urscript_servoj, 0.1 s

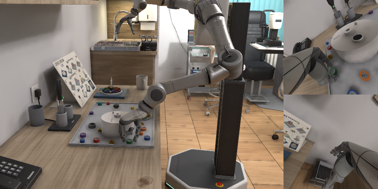R joints 71 76 -61 105 -113 69 -126, 634 -295 380, 0 0 -100, 100 -8 0, 104, tips 9 -10 133, 25 112 135, 7 113 135, -11 113 131. L joints -23 54 7 91 50 -37 10, 372 711 30, 1 0 -100, -96 -29 0, 16, tips 15 -28 134, 17 -75 136, 6 -47 80, -11 -43 71. Torso joints 808. Base. Camera 118 1794 574, 18 -94 -30, -98 -19 1
servoj([1.2322, 1.3342, -1.0569, 1.8367, -1.9763, 1.2056, -2.1955]) # right
rq_move(0) # right
set_thumb([0.009, -0.010, 0.133]) # right
set_index([0.025, 0.112, 0.135]) # right
set_middle([0.007, 0.113, 0.135]) # right
set_ring([-0.011, 0.113, 0.131]) # right
servoj([-0.4090, 0.9383, 0.1198, 1.5831, 0.8778, -0.6391, 0.1744]) # left
rq_move(215) # left
set_thumb([0.015, -0.028, 0.134]) # left
set_index([0.017, -0.075, 0.136]) # left
set_middle([0.006, -0.047, 0.080]) # left
set_ring([-0.011, -0.043, 0.071]) # left
set_torso([0.808])
set_base([0.000, 0.000, 0.0000])

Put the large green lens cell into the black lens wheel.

servoj([-0.4058, 0.9346, 0.1169, 1.5786, 0.8742, -0.6362, 0.1730]) # left
rq_move(232) # left
set_thumb([0.016, -0.033, 0.134]) # left
set_index([0.017, -0.069, 0.136]) # left
